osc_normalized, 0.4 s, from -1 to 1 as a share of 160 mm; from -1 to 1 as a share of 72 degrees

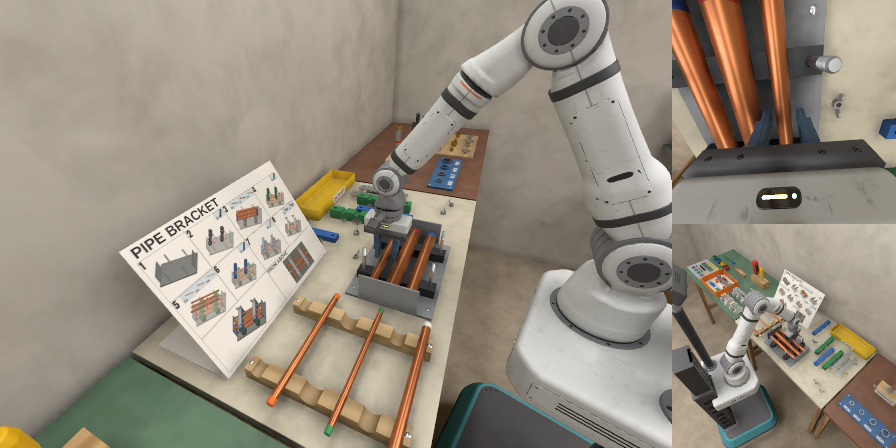R 510 89 37, 0 0 -100, 97 25 0, 34. Base. Camera 185 661 558, 55 -63 -54, -77 -64 -4

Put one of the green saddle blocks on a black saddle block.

[0.009, -0.009, 0.328, 0.000, 0.000, -0.011, 0.38, 0.000, 0.000, 0.000]
